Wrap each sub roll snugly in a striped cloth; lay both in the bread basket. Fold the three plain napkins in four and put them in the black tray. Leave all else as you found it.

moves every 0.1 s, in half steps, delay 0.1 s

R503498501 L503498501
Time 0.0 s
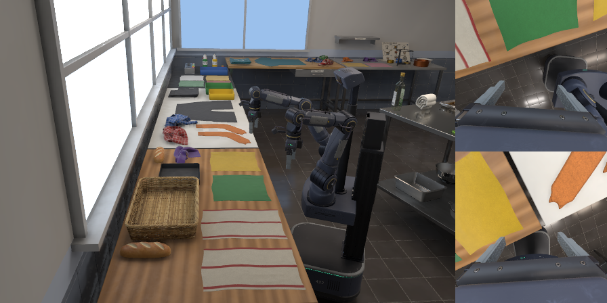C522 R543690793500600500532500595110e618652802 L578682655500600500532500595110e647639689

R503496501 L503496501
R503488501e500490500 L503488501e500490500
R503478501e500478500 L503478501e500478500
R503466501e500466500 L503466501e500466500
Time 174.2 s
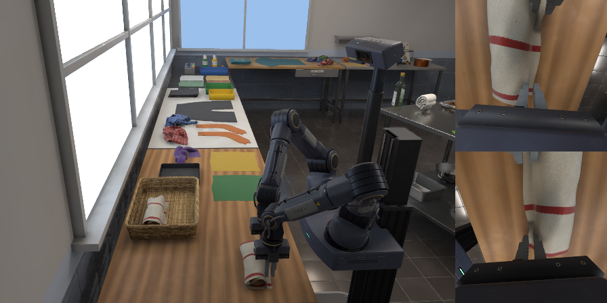C522 R538717537500600500400500493010e558610596 L540716502500600500600500508010e595610473

R506512501 L507512503
R506514501 L507514503
R507512503 L507512503
R508510502 L508510502
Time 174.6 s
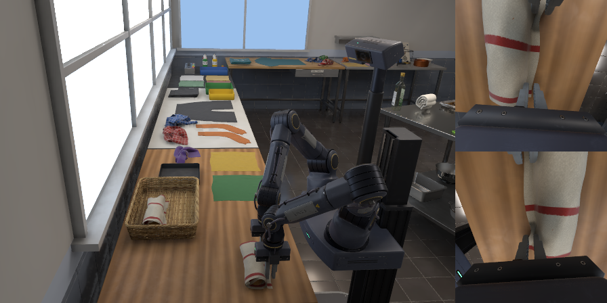C522 R539720537500600501400500493010e558611595 L540719503500600500600500508010e594612472

R508508502 L508508502
R511504502 L511504502e504506495
R514500503 L514500503
R518496503 L518496503
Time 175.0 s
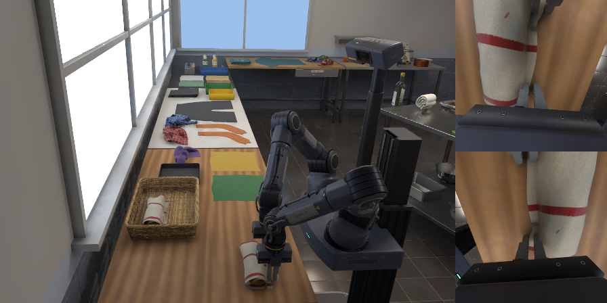C522 R541721538500600501400500492010e558611594 L543721503500600500600500508010e595612472

R518494503 L518494503
R513496501 L514496503
hold
L501498502
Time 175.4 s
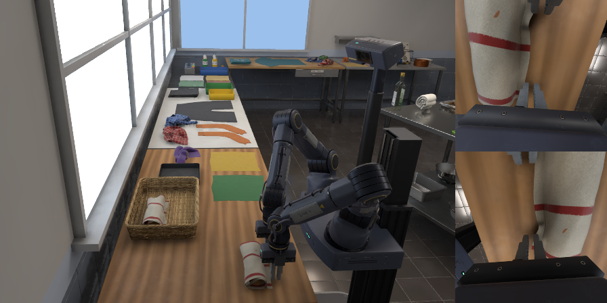C522 R543720538500600500400500493010e560610594 L545720503500600500600500508010e596611472

hold
R502496503500500500504 L501496502
R504488502 L503490501
R507476503500500500511 L504482500500500500503
R508462502 L505474497500500500503
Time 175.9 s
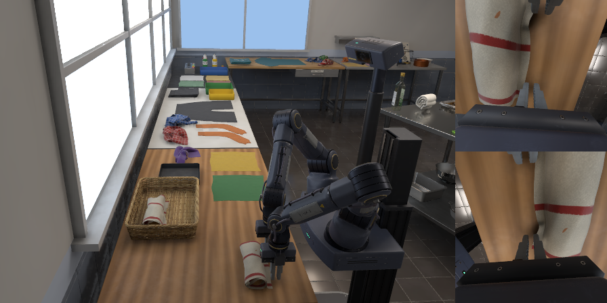C522 R544719538500600500400500493016e560609595 L545719503500600500600500508010e598609473

R507452503500500500511 L506466494
R506452501 L508458490
R502456499499500498518 L510456489500500500506
R491462489 L512456485
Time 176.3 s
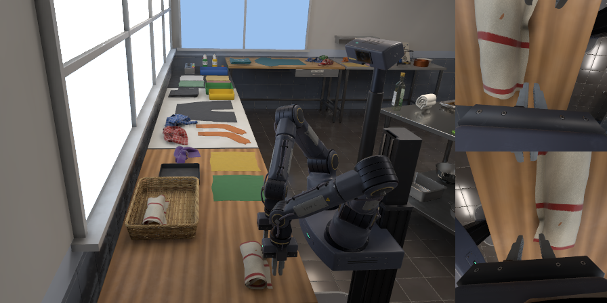C522 R545710538500600500400500492038e563605599 L546711501500600500600500508010e604604477

R477468479500502500522 L513460483500500500509
R465476468 L513462480
R456480457500502500520 L517462478500500500505
R453488456 L519466474
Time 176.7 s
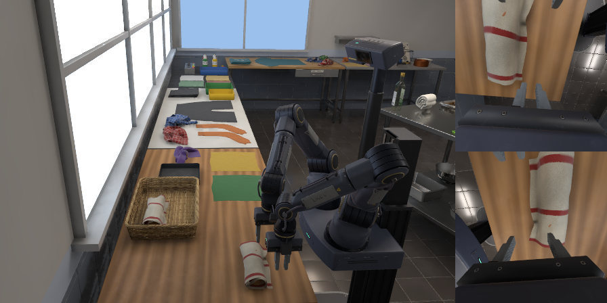C522 R539704532501600500400501493074e561608596 L549703497500600500600500508022e612598484

R456494457498502501511 L521468470
R462500463 L519472471
R468502468501502502504 L519474474500500500504
R476504477500504500500 L515482479
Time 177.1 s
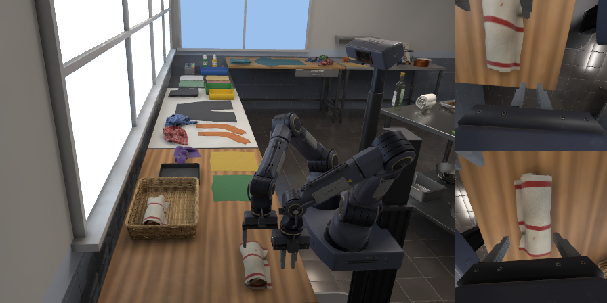C522 R530703523501600500400501495096e558616589 L553697490500600500600500508026e617592492

R486504485 L512488485
R494502494 L506494494
L504496500
hold
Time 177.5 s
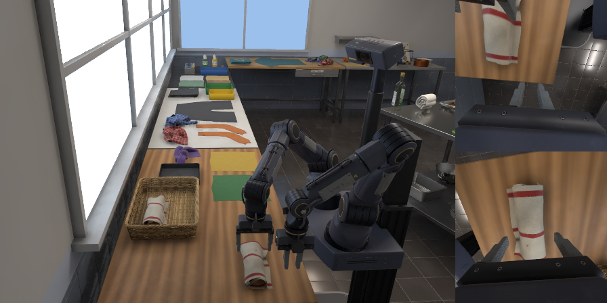C522 R527704520501600500400501496096e557619587 L554695487500600500600500508026e618591495

hold
R501504502 L501498502
R503510501499500503497
R503518501
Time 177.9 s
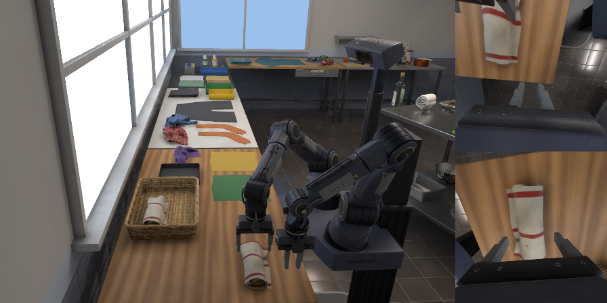C522 R527705520501600500400501496096e557619587 L554695487500600500600500508026e618591495

R503522501500498500500
R501530502
R503532501
R503534501498500501497
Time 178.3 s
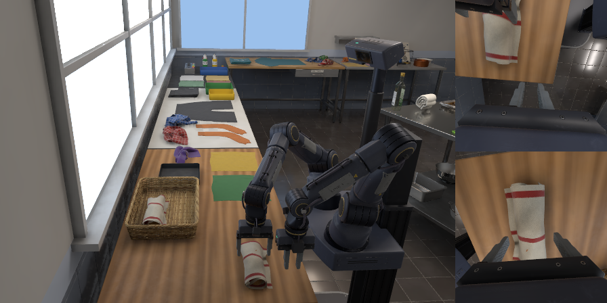C522 R527710520500600500400500495093e556621585 L554695487500600500600500508026e618591495

R501534502
R501532502
R501526502
R501520502
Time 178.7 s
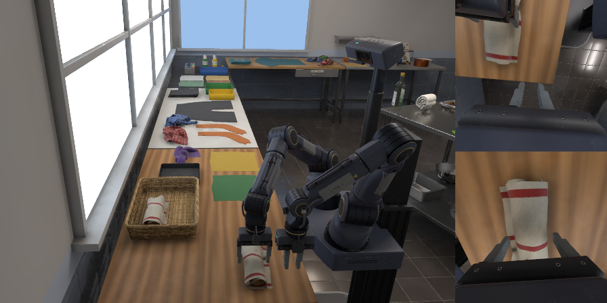C522 R527718519500600500400500495090e555624584 L554695487500600500600500508026e618591495

R502514503
R501506502501500502497
hold
hold
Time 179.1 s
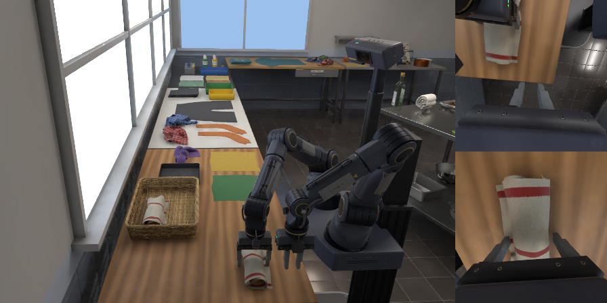C522 R527720519499600500400499495090e555625583 L554695487500600500600500508026e618591495

hold
R502498503498500501497
hold
R501498502500500500497
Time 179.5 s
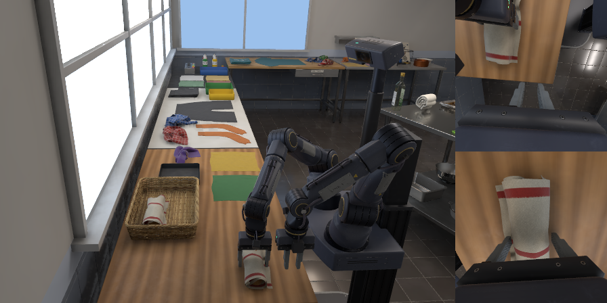C522 R527720519499600500400499495084e555625583 L554695487500600500600500508026e618591495

hold
R503498501500500500497
hold
R501498502500500500497
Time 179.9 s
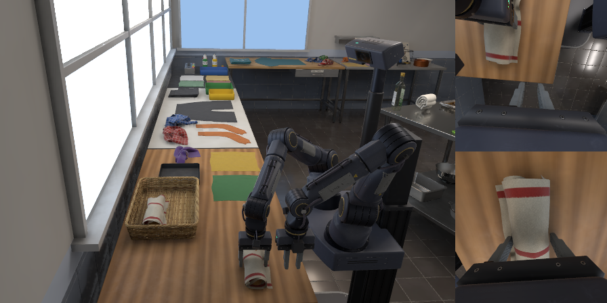C522 R527720519499600500400499495078e555625583 L554695487500600500600500508026e618591495

hold
R501500502500500500497
hold
R502498503500500500497
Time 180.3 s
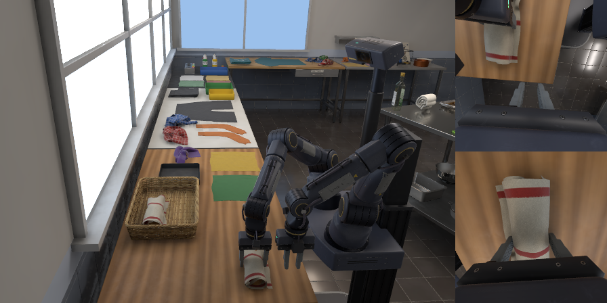C522 R527720519499600500400499495072e555625583 L554695487500600500600500508026e618591495

hold
R501498502498500501497
hold
hold
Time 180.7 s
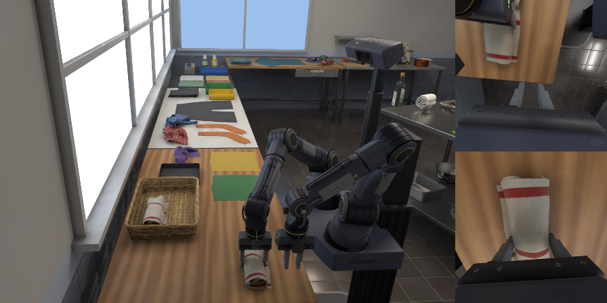C522 R527720519499600500400499495069e555625583 L554695487500600500600500508026e618591495

hold
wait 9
R501486502
R500474504501498497500
R499460506
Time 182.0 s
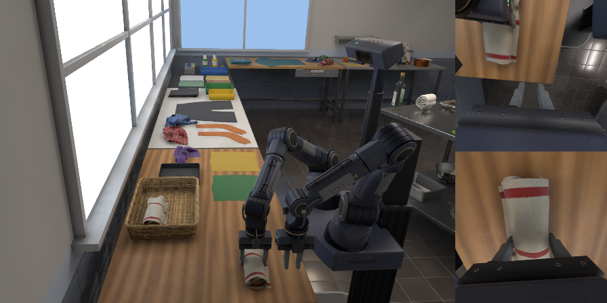C522 R527718519500600500400500495069e555624584 L554695487500600500600500508026e618591495

R495452510
R488450519
R484452531501500502500
R479454544499500503500
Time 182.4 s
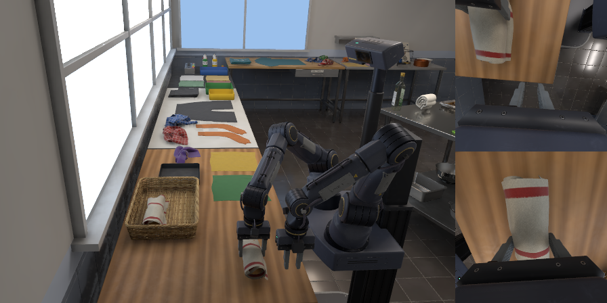C522 R524708523500600500400500494069e555619589 L554695487500600500600500508026e618591495

R474456552499500503500
R472462560499500503500
R469464567500500504500
R465468572
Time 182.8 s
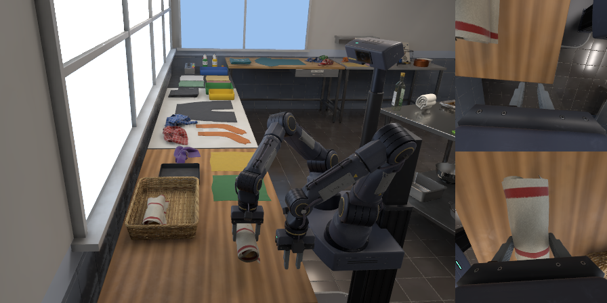C522 R518700535497600500400497494069e555612599 L554695487500600500600500508026e618591495

R464472570501500502500
R461476570499500503500
R463480564
R463482561499498503500
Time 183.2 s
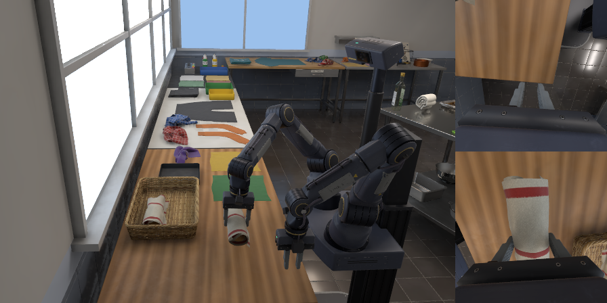C522 R510695549496600499400496494069e554607610 L554695487500600500600500508026e618591495

R461484558500498504500
R458486557
R457486558502500503500
R457486558500500504500
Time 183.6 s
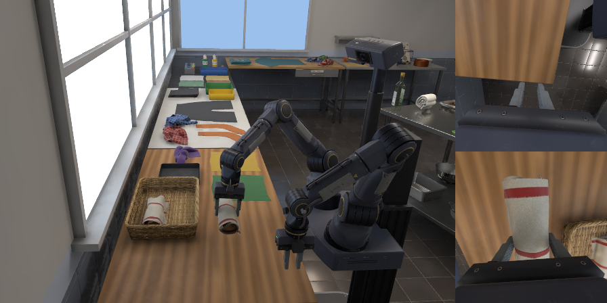C522 R500693562493600500400493493069e553606617 L554695487500600500600500508026e618591495

R454486555
R453488556499500503500
R452490554500500504500
R450490556
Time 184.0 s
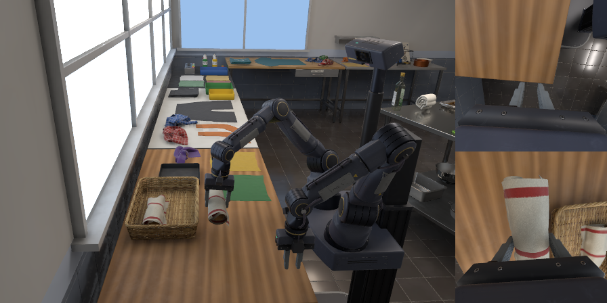C522 R490690573491600500401491493069e551607623 L554695487500600500600500508026e618591495

R447490555500498504500
R448494552
R448494549499500503500
R446496546498500504500
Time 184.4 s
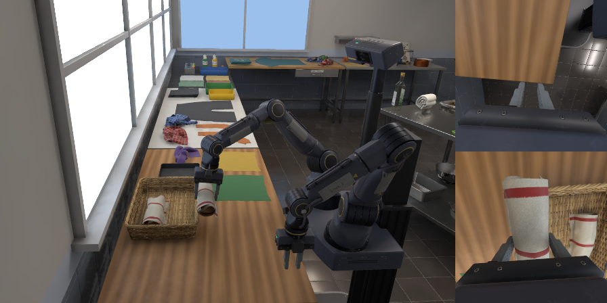C522 R478689584489599499401489492069e547610627 L554695487500600500600500508026e618591495

R444496545499500506500
R442500544500500504500
R438500544500500504500
R431506544500500504500
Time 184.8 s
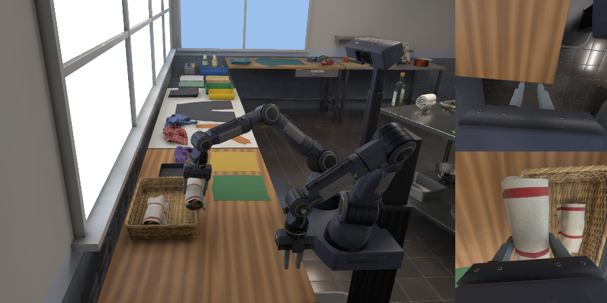C522 R465689593486599499401486492069e542616629 L554695487500600500600500508026e618591495

R426510544499500506500
R431516537499500506500
R439520531500500504500
R458524520500500504500
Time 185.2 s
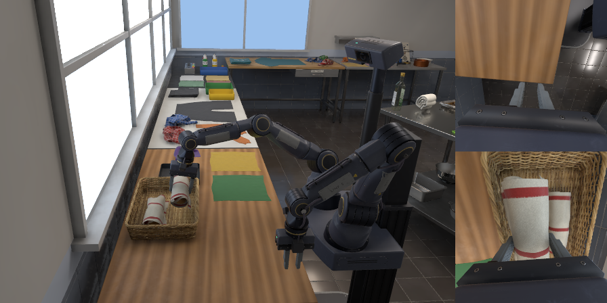C522 R450693601483599499402483492069e534629628 L554695487500600500600500508026e618591495

R471532511
R485542502
R493550500
R498544501
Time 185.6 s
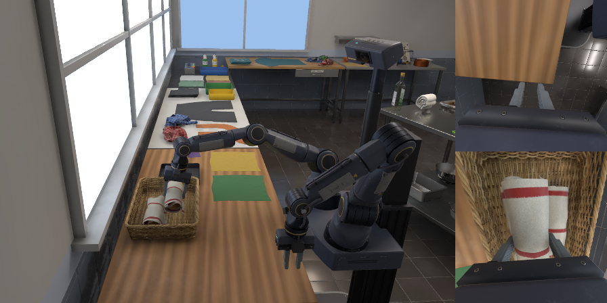C522 R446702602482598499402482492069e531636626 L554695487500600500600500508026e618591495

R501532502
R501516502
hold
hold
